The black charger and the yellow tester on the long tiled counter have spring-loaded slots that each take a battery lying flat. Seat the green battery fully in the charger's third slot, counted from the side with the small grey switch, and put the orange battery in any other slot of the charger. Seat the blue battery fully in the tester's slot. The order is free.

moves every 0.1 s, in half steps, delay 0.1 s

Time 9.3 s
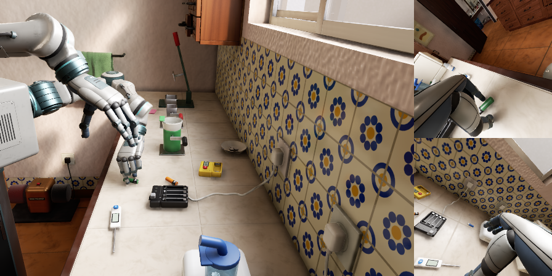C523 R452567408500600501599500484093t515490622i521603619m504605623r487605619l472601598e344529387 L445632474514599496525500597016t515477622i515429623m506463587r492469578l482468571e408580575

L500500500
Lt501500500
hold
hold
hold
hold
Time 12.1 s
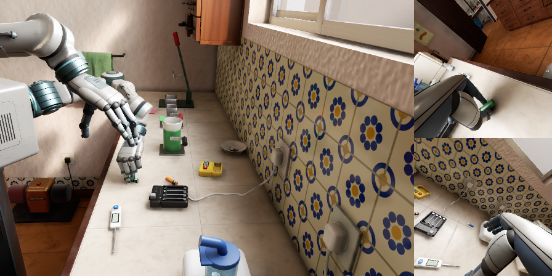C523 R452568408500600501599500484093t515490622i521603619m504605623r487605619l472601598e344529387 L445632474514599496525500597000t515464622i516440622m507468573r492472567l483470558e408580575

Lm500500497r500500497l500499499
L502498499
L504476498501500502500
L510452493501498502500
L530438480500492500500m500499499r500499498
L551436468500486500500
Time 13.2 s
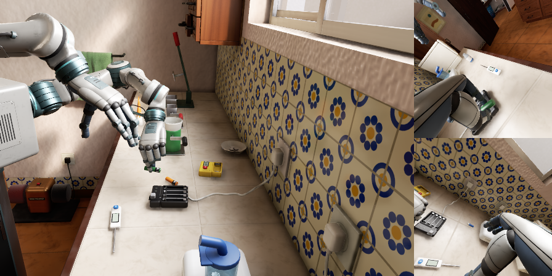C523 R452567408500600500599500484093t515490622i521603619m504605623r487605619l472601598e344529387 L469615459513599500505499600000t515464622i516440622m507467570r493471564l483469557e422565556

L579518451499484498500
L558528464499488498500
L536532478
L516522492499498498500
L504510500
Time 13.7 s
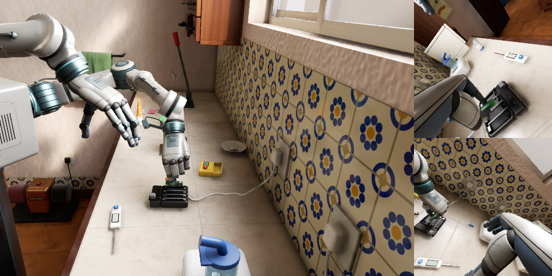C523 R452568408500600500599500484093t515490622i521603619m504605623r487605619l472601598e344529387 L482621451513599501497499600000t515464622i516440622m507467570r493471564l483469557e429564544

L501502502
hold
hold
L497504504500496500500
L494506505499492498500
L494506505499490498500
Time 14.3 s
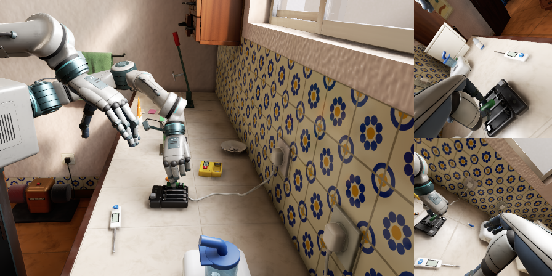C523 R452568408500600501599500484093t515490622i521603619m504605623r487605619l472601598e344529387 L482622451514599501495500600000t515464622i516440622m507467570r493471564l483469557e428564545

L494506505500490500500
L495508507500490500500
L494508505500492500500
L496508504
L498510501500498500500
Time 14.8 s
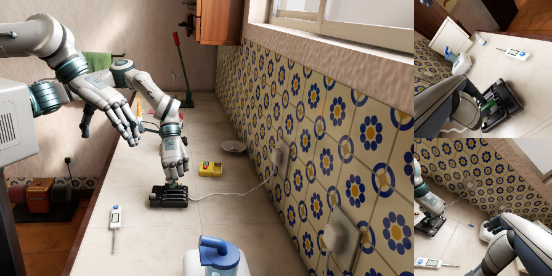C523 R452568408500600501599500484093t515490622i521603619m504605623r487605619l472601598e344529387 L480624453514599502486500599000t515464622i516440622m507467570r493471564l483469557e427564548

L502510499t503487495
L500512500
L500512500
L500512500
L500500500
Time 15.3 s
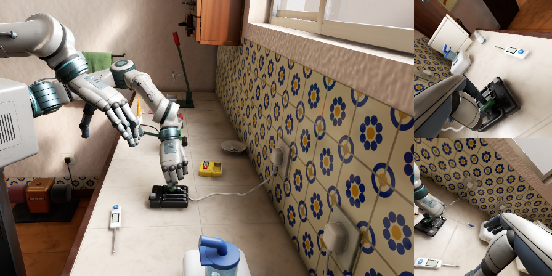C523 R452567408500600501599500484093t515490622i521603619m504605623r487605619l472601598e344529387 L481626453514599502486500599000t516464622i516440622m507467570r493471564l483469557e427564547

hold
hold
hold
hold
hold
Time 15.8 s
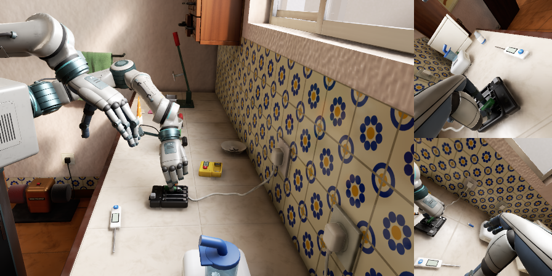C523 R452568408500600501599500484093t515490622i521603619m504605623r487605619l472601598e344529387 L481626453514599502486500599000t516464622i516440622m507467570r493471564l483469557e427564548

hold
hold
hold
L503500501
L504500500500504500500
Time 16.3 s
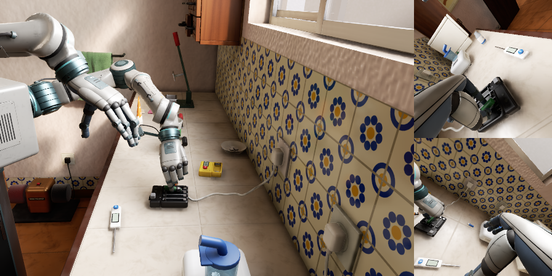C523 R452568408500600501599500484093t515490622i521603619m504605623r487605619l472601598e344529387 L481626453514599502486500599000t516464622i516440622m507467570r493471564l483469557e427564547

L506502499
L507502501
L505504502t501488496i502514496
L503508501
L502510499
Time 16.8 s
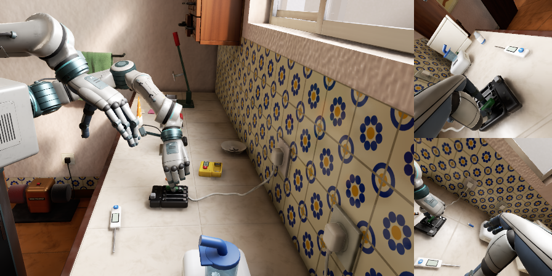C523 R452567408500600501599500484093t515490622i521603619m504605623r487605619l472601598e344529387 L482627453514599502488500599000t516464622i516440622m507467570r493471564l483469557e428565547

L500510500
L500512500
L502514499
L501516502
L502516504
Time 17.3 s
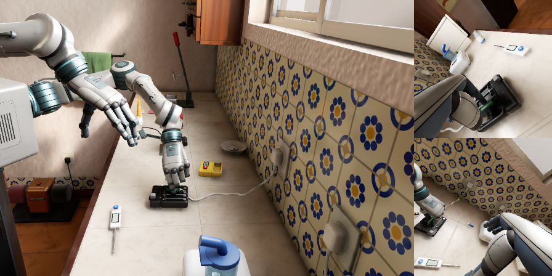C523 R452567408500600501599500484093t515490622i521603619m504605623r487605619l472601598e344529387 L482628453514599501488500599000t515464622i516440622m507467570r493471564l483469557e428565547

L502520504
L503502501
hold
hold
L501502502
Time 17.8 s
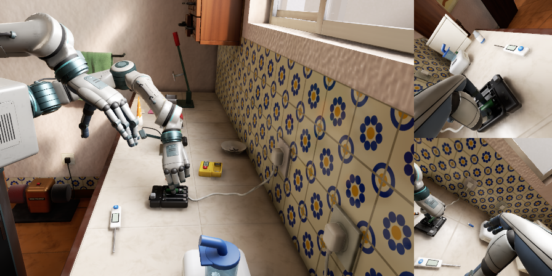C523 R452568408500600501599500484093t515490622i521603619m504605623r487605619l472601598e344529387 L482628453514599502488500599000t516464622i516440622m507467570r493471564l483469557e428565546

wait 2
L501502502t501493498i501508498
Lt500499500i500501500r500500499
Lt500502500i500498500r500500499
L501502502t500504500i500497501r499500500
L501502502t500505500i499496501r499500500
Lr500500499
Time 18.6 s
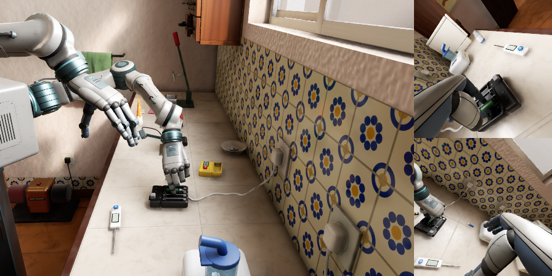C523 R452567408500600501599500484093t515490622i521603619m504605623r487605619l472601598e344529387 L482628453514599502488500599000t515467622i516437622m507467570r492471565l483469557e428565547

Lr501500500
hold
Li500497500
hold
Lr499500499
Li500497500
Lt500502500
Li500497500
L500498500t500503500
L500488500i500497500
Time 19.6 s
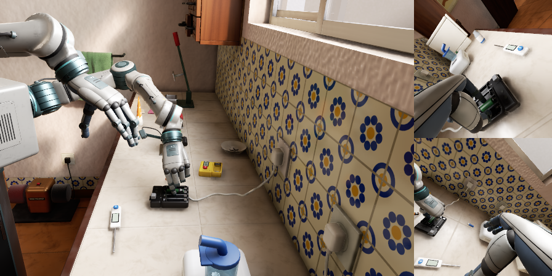C523 R452567408500600501599500484093t515490622i521603619m504605623r487605619l472601598e344529387 L482628453514599502488500599002t515468621i516435623m507467570r492471565l483469557e428565547

L497482499t500504501i499497500m499498513r499498510l500499510
L493480499t500498500i499500500m499497516r499497513l499498513
L491486500t501491498i501506499m499498511r499498508l500499509
Lt500501500i500501500m500498506r499499505l500499506
Lt500501500i500498500r500500502
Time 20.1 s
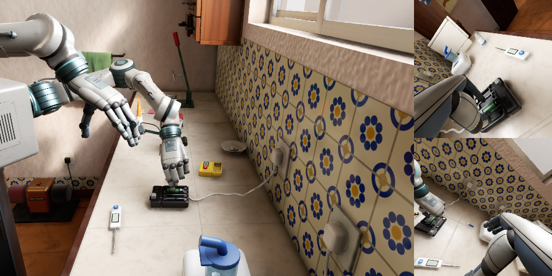C523 R452567408500600501599500484093t515490622i521603619m504605623r487605619l472601598e344529387 L481624453514599502488500599001t516466621i516435622m506465584r491469576l482468568e427563547

Lt500498499i500501500m500499500r500500499l500500501
Lt500502501i500498501m500499501r500500499l500499501
Lt500495501i502502500
Lt500495501i502506499
Lt501493500i502506499
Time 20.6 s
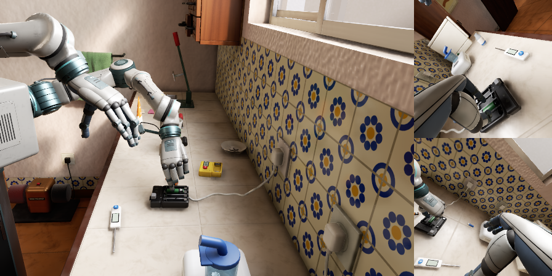C523 R452567408500600501599500484093t515490622i521603619m504605623r487605619l472601598e344529387 L481624453514599502488500599002t516466622i517434623m507464586r491469578l482468570e427563547

Lt501492499i502506499
Li502506499
Li501506499
Li501506498
Li501506498
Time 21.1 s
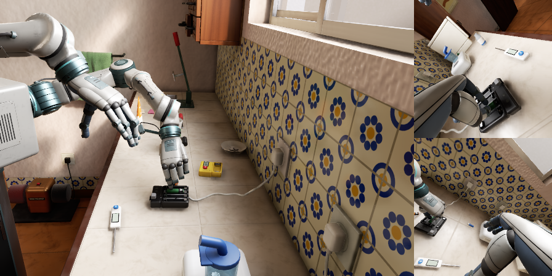C523 R452568408500600501599500484093t515490622i521603619m504605623r487605619l472601598e344529387 L481624453514599502488500599000t517459622i519445621m506463587r491469578l482468570e427563547

hold
Li500505498
hold
Li500504499
hold
L500502500
L500506500i500502499
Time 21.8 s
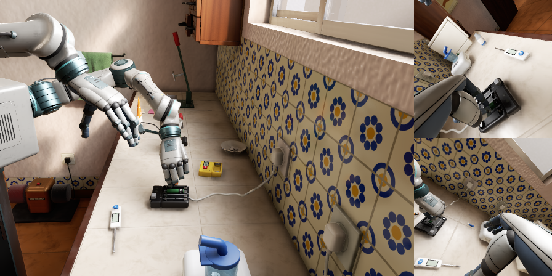C523 R452568408500600501599500484093t515490622i521603619m504605623r487605619l472601598e344529387 L481624453514599502488500599000t517460622i521448620m506463587r491469578l482468570e427563547

L500510500i500501500
L500512500i500502499
L500512500i500502499
L500514500i501500500
L501518502i500501500
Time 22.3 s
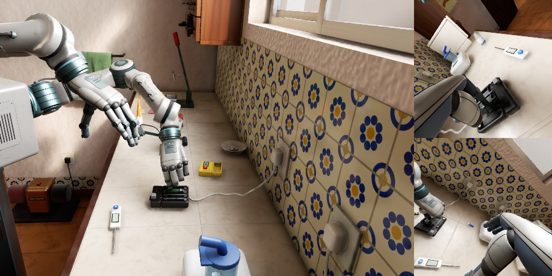C523 R452567408500600501599500484093t515490622i521603619m504605623r487605619l472601598e344529387 L481626453514599501488500599000t517460622i521447620m506463587r491469578l482468570e427564547

L501518502t500495498i500501500
L499522503t501493497
L499528503t501490496
L502532504t501488495
L502536504t501487494
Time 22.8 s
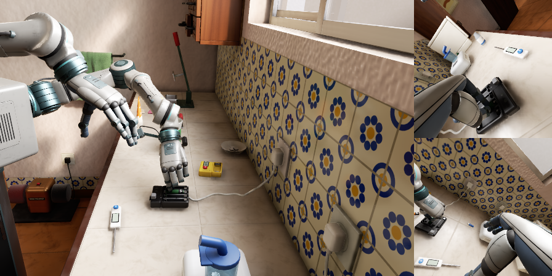C523 R451567408500600500599500484093t515490622i521603619m504605623r487605619l472601598e344529387 L481627452515599501487501599000t516459621i521448620m506463587r491469578l482468570e427564547

L504504498500500500500t501486494
hold
hold
hold
hold
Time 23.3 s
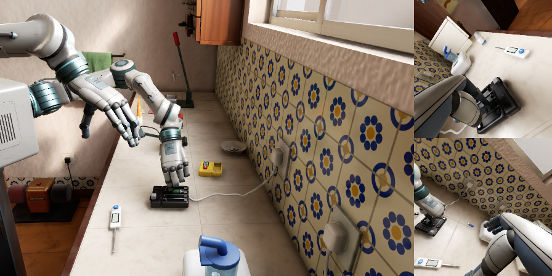C523 R452568408500600501599500484093t515490622i521603619m504605623r487605619l472601598e344529387 L481627452515599500487502599000t516456620i521446621m506462587r491469578l482468570e427564547

Li500501500
Lt500494498i499501500
L502488504501508502500t499516502i494487502
L499460507504518503500t499520502i493478502
L498440519504534500500i495483501
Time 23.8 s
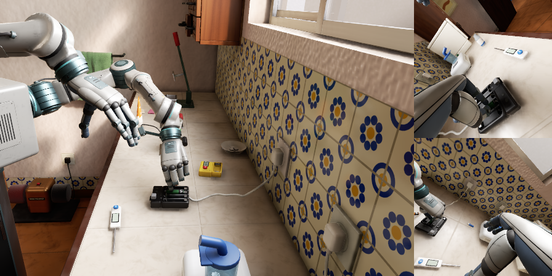C523 R452568408500600501599500484093t515490622i521603619m504605623r487605619l472601598e344529387 L481623453514599500494500600004t516467622i517434623m506463587r491469578l482468570e427564547

L495434538502550495500i498494500
L491456558499560494500i500501500
L492484569499562494500
L493518566499562494500
L495548556500562496500
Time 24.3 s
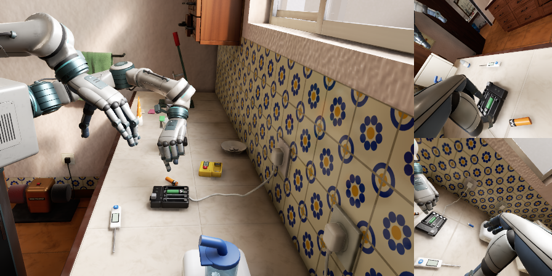C523 R452567408500600501599500484093t515490622i521603619m504605623r487605619l472601598e344529387 L479615467518598491546500589016t515476622i515428623m507463587r491469578l482468570e426567552

L497562538498552496500
L498560519499534498500
L499542507500518500500
L499520503500508500500
hold
